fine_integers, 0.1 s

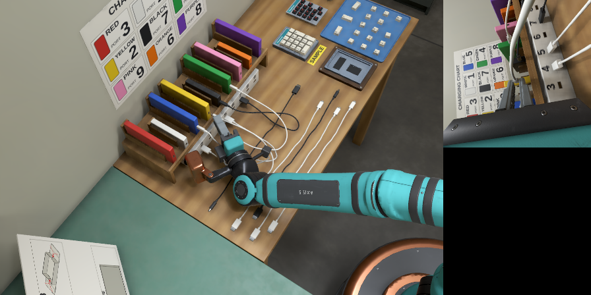R 803 -76 111, 82 -57 0, 1 0 -100, 11. Camera 380 472 1199, 30 -39 -87, -86 -51 -6
80273,-7570,11136,-8516,16388,-16430,1093

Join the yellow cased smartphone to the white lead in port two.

80566,-7629,11018,-8464,16451,-16489,0
